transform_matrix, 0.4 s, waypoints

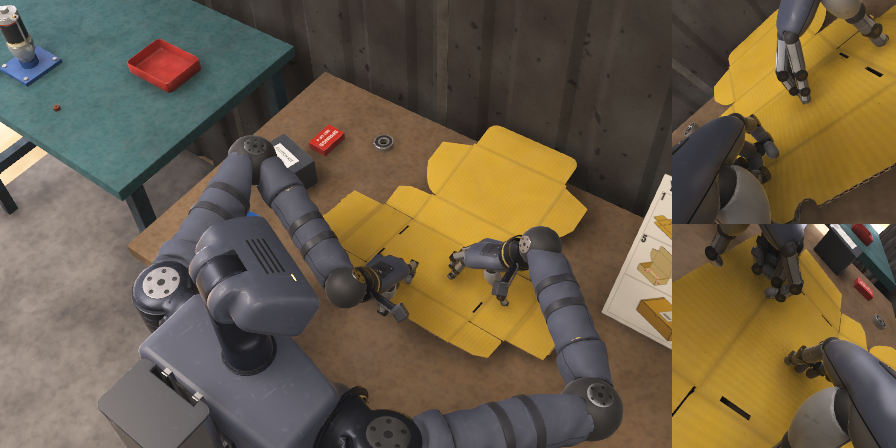R 543 -82 27, 0 2 -100, -3 100 2, 96, tips 15 -13 123, 21 106 124, 4 106 125, -13 107 122, -28 104 102. L 436 32 27, 16 1 -99, -99 -3 -16, 30, tips 16 -16 107, 16 -78 107, 6 -44 74, -10 -40 66, -21 -39 60. Base. Camera -271 -551 1370, 44 46 -77, 64 -77 -9
right matrix: -1.000 -0.031 0.002 0.543 -0.030 0.999 0.020 -0.082 -0.003 0.020 -1.000 0.027; gripper: 0.096; thumb: 0.015 -0.013 0.123; index: 0.021 0.106 0.124; middle: 0.004 0.106 0.125; ring: -0.013 0.107 0.122; little: -0.028 0.104 0.102
left matrix: 0.034 -0.986 0.164 0.436 -0.999 -0.033 0.008 0.032 -0.002 -0.164 -0.986 0.027; gripper: 0.030; thumb: 0.016 -0.016 0.107; index: 0.016 -0.078 0.107; middle: 0.006 -0.044 0.074; ring: -0.010 -0.040 0.066; little: -0.021 -0.039 0.060
base: 0.000 0.000 0.000

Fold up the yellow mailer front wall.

right matrix: -1.000 -0.031 0.000 0.543 -0.031 0.999 0.031 -0.082 -0.001 0.031 -1.000 -0.005; thumb: 0.015 -0.012 0.123
left matrix: 0.033 -0.986 0.164 0.436 -0.999 -0.033 0.006 0.032 -0.001 -0.164 -0.986 0.026; gripper: 0.029; thumb: 0.015 -0.016 0.107; index: 0.016 -0.078 0.108; middle: 0.006 -0.044 0.075; ring: -0.010 -0.041 0.066
